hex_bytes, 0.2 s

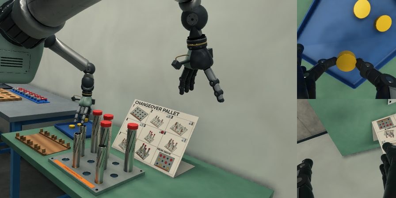R 186 98 782, 29 94 20, -56 0 83, 126, tips 0 -75 145, 23 74 147, 0 74 147, -23 74 147. L -346 434 1470, -1 100 2, 20 -2 98, 30, tips 0 24 144, 23 -83 143, 0 -23 145, -23 -86 142. Base. Camera 524, 2 18 98, 99 -12 0

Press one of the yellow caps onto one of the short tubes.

80080080080080080000080080080080080080080080080080080080070965D694800800800E17800800800800800800800800800800810807800800800
